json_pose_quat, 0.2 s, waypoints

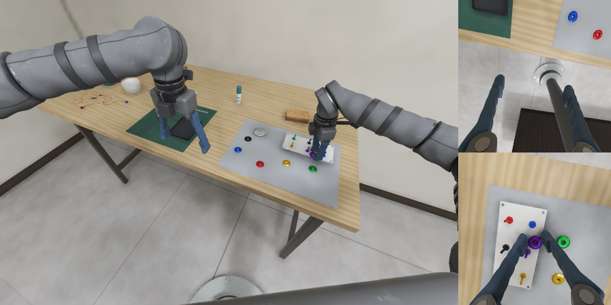R 532 -400 28, -1 -19 -98, -98 17 -2, 30. L 484 84 190, 0 0 -100, -48 -88 0, 124. Camera 98 -8 562, 66 -7 -75, -10 -100 0
{"right": {"position": [0.532, -0.400, 0.028], "rotation": [0.066, 0.639, -0.763, 0.069], "gripper": 0.030}, "left": {"position": [0.484, 0.084, 0.190], "rotation": [0.000, 0.968, -0.250, 0.000], "gripper": 0.124}}

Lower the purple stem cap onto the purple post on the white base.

{"right": {"position": [0.532, -0.400, 0.024], "rotation": [0.066, 0.640, -0.763, 0.068], "gripper": 0.031}}
